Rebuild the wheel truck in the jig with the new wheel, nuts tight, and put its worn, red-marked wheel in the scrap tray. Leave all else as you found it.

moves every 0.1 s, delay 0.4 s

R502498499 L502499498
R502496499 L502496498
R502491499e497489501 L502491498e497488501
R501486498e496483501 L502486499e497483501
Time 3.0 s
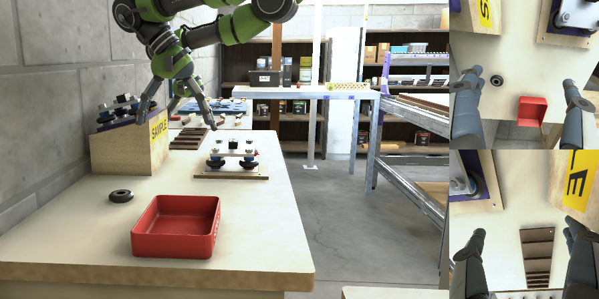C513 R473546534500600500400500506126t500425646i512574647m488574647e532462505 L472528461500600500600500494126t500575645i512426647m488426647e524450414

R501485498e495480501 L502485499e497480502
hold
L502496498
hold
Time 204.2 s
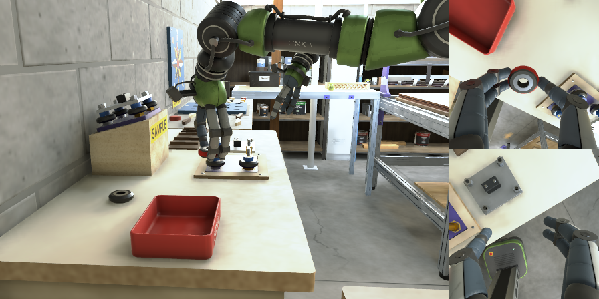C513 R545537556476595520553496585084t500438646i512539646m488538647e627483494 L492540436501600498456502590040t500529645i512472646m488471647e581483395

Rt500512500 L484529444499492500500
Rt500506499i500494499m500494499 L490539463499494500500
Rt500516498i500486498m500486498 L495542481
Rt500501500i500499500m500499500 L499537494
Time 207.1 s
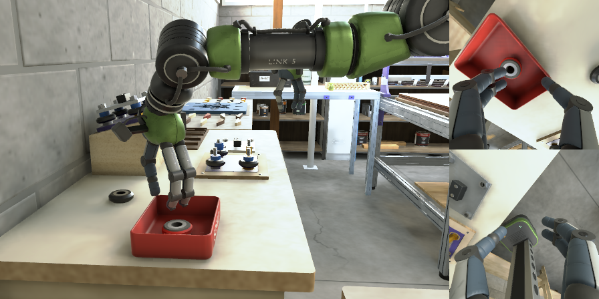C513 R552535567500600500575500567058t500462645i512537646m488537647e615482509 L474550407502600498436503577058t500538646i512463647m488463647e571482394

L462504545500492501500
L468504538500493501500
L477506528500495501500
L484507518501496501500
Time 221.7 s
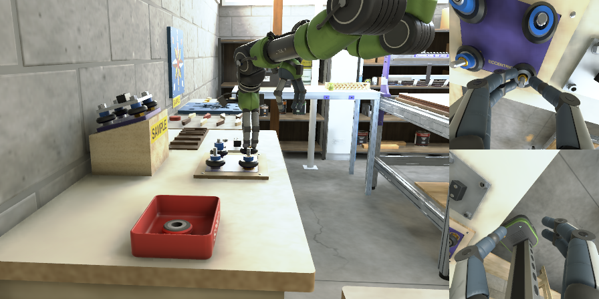C513 R552535567500600500575500567058t500462645i512537646m488537647e615482509 L516554513501600490489510599016t500516644i512482646m488481646e561473430

Lt500500501i500505499m500504499
Lt500499501
L503516493i500505499m500505499
Lt500499501i500504500
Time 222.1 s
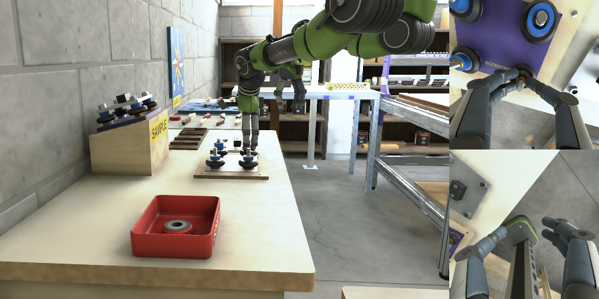C513 R552535567500600500575500567058t500462645i512537646m488537647e615482509 L516555513500600490489510599010t500510641i512483645m488484645e560472431

Lm500506500
Li500502500
Lt500500501m500505500
Lt500501501i500501500
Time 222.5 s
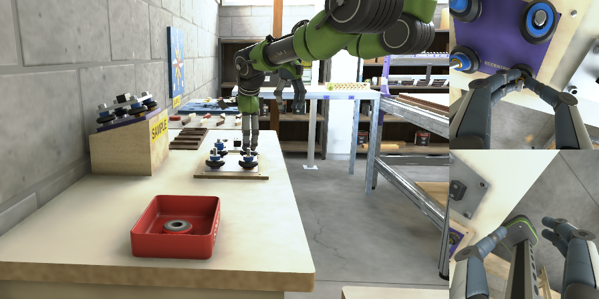C513 R552535567500600500575500567058t500462645i512537646m488537647e615482509 L516555514501600491489509599006t500509640i512487644m488483644e560472431

Lt500502502i500500501m500504500
L503514493m500503501
L501508495t500500501i500500501m500501500
L500501498t500501500i500499500m500499500
L500500498t500502500i500497500m500497500
L500498498t500504500i500496500m500496500
L500491498t500505501i500495500m500496500
L500482498t500513504i500491502m500492502
L497473499t500513504i500491502m500494502
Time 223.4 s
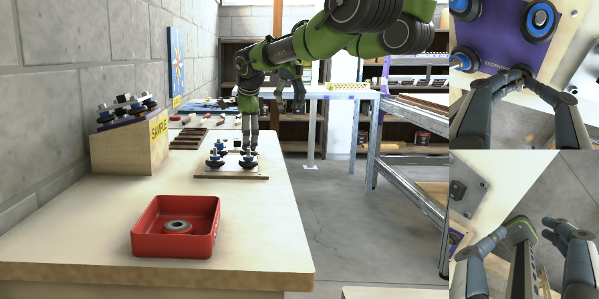C513 R552535567500600500575500567058t500462645i512537646m488537647e615482509 L516555514501599490489510599006t500509640i512488644m488483644e560473432

L491471499501500500500t500511504i500492502m500496502
L479478499502500500500t500506502
L469488499503500500500t500503501
L462495499504500500500t500502500
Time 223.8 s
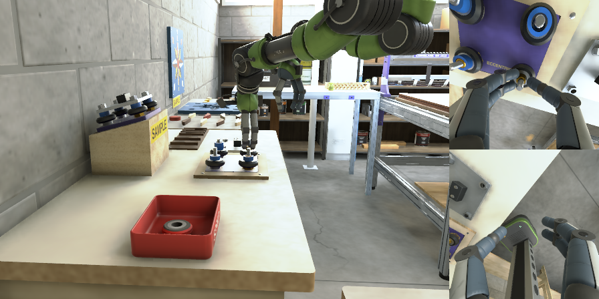C513 R551535567500600500575500567058t500462645i512537646m488537647e615482509 L515553513501599489489511599017t500515642i512482644m488478645e561473431

L461500499504500501500
L465506499504500501500t500501500
L473512499
L483517499
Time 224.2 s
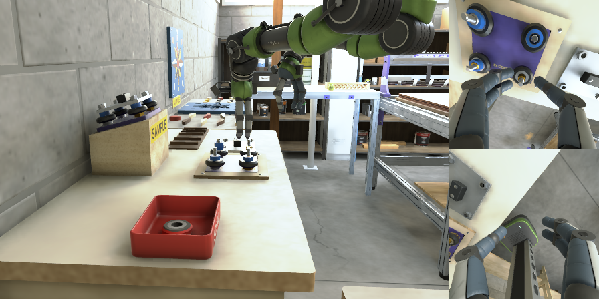C513 R552535567500600500575500567058t500462645i512537646m488537647e615482509 L510545514501600491489509599034t500526645i512475646m488474647e559473430

L493519498
L498514498
hold
hold
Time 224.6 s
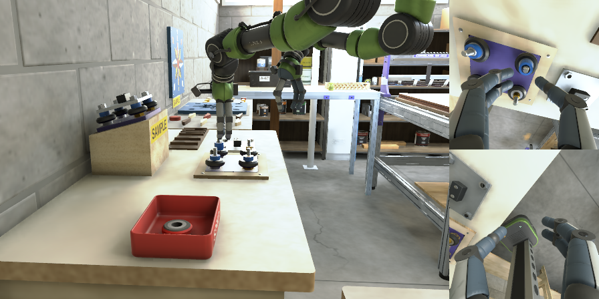C513 R551535567500600500575500567058t500462645i512537646m488537647e615482509 L497547514501600496489505599035t500527645i512475646m488474647e552469433

hold
hold
hold
hold
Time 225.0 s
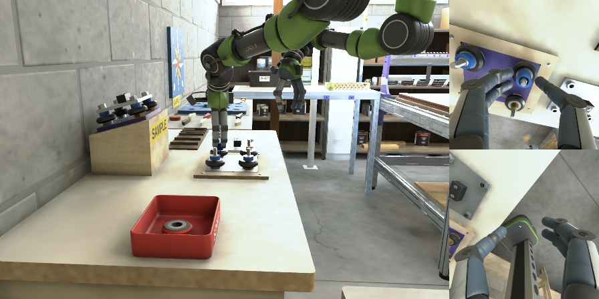C513 R552535567500600500575500567058t500462645i512537646m488537647e615482509 L495552514501600496489504599035t500527645i512475646m488474647e549466436

L502499500501500500500t500492500i500507500m500508500
Lt500489500i500511500m500512500
L502499500t500489500i500511500m500512500
Lt500498500i500501500m500502500
Lt500494498i500504499m500504498
L501499499t500488495i500508497m500509496
Lt500485493i500511495m500512495
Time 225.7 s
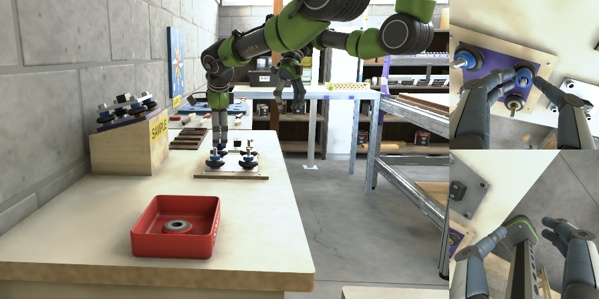C513 R551535567500600500575500567058t500462645i512537646m488537647e615482509 L495552514501600496489504599024t500521645i512480646m488480647e549467435

L501499499500499500500i500511496
Lt500486495i500512496m500513496
L501498499500500500500
L501490498
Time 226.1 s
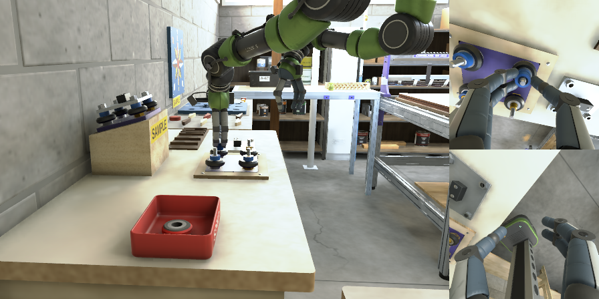C513 R552535567500600500575500567058t500462645i512537646m488537647e615482509 L496552514500600497489503599017t500517645i512483646m488483646e549467436

L502481498
L511477498
L522480497
L533487496
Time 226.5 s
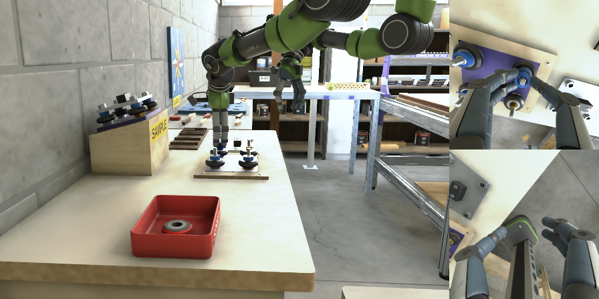C513 R551535567500600500575500567058t500462645i512537646m488537647e615482509 L496552514501600496488504599016t500516644i512483646m488483646e549467436

L539493496
L542498496
L540503496
L531511496
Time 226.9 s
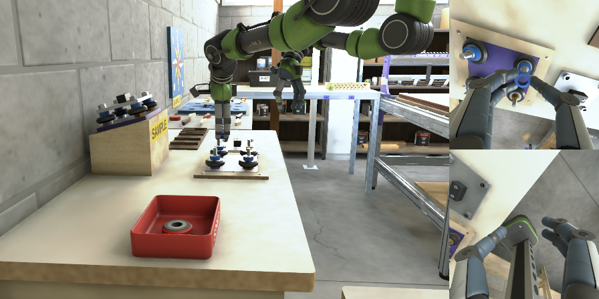C513 R551535567500600500575500567058t500462645i512537646m488537647e615482509 L498546514501600497489503599016t500517645i512483646m488484647e553470432

L519519497
L508521498
L503518499
L501512500
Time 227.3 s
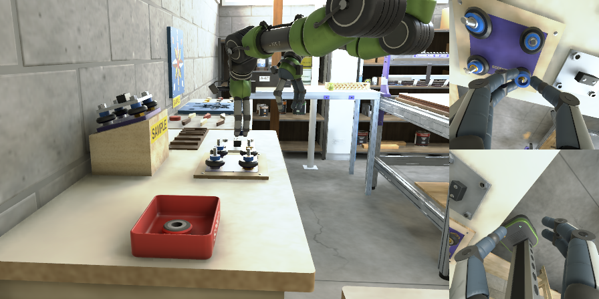C513 R552535567500600500575500567058t500462645i512537646m488537647e615482509 L512545513500600496489504599016t500517645i512483646m488484647e562475427

L501509499
L501508499
L501507498
L500505499
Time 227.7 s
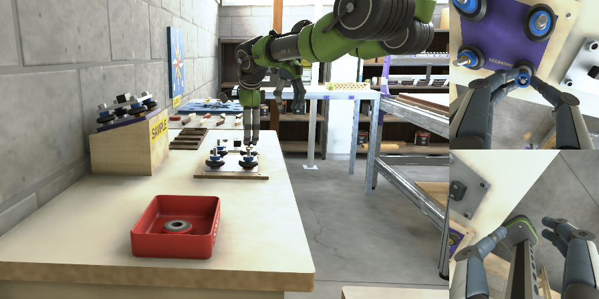C513 R551535567500600500575500567058t500462645i512537646m488537647e615482509 L516551513501600496489504599016t500517645i512483646m488484647e563475426

hold
hold
hold
R495501497505485504500 Lt500493498i500506498m500507498
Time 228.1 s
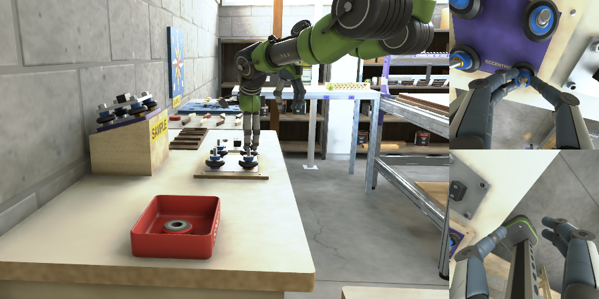C513 R552535567500600500575500567058t500462645i512537646m488537647e615482509 L516554513501600496489504599016t500516645i512483646m488484647e563475427

R490503494510470508500 Lt500501500i500501500m500501500
R485505492514456509500 Lt500502500i500499500m500499500
R483506491514450507500 L501500497t500503500i500497500m500497500
R481506491514447505500 L501489498t500503500i500496500m500495500
